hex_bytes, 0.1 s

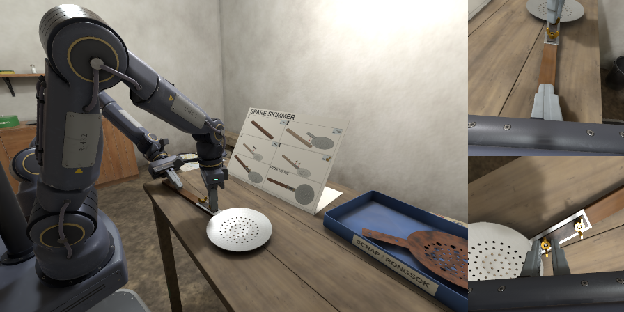R -71 359 563, 0 100 0, -31 0 95, 14. L -210 371 703, 62 55 -57, -68 0 -73, 0. Base. Camera 400, -1 35 94, 100 3 0

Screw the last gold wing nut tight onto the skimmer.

8057F87B5800800800DEF8337FD7DD800800800FFF800800800
